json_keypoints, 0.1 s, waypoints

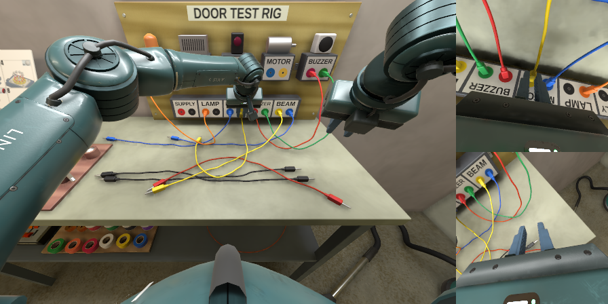R 411 -250 152, 52 -25 -82, -43 -90 0, 24. L 656 -51 70, 57 0 -82, 0 100 0, 11. Base. Head 0 40. Camera 114 0 334, 77 0 -64, 0 -100 0
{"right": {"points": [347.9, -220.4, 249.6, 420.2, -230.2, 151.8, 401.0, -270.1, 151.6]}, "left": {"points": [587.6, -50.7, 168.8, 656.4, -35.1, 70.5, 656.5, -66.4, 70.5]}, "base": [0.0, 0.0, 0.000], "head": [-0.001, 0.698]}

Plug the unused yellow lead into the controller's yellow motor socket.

{"right": {"points": [347.7, -220.5, 249.6, 420.0, -230.2, 151.8, 400.8, -270.1, 151.6]}, "left": {"points": [598.6, -50.0, 166.0, 668.5, -40.6, 68.4, 668.5, -60.9, 68.6]}, "head": [-0.003, 0.697]}
